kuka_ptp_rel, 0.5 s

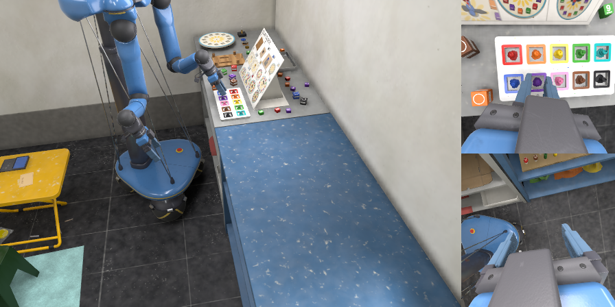R joints 73 -7 120 28 -113 -84, 259 -464 774, 40 16 -90, 38 -93 0, 94. L joints -37 4 119 -20 -104 40, 453 25 834, 43 9 -90, 20 -98 0, 27. Torso joints 586. Base. Camera 972 -1713 1884, -21 74 -63, 97 24 -4

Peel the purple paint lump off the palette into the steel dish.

L: PTP_REL {A1 -0.24, A2 -1.20, A3 -2.84, A4 0.18, A5 3.65, A6 1.59}
L: GRIP(0.2)
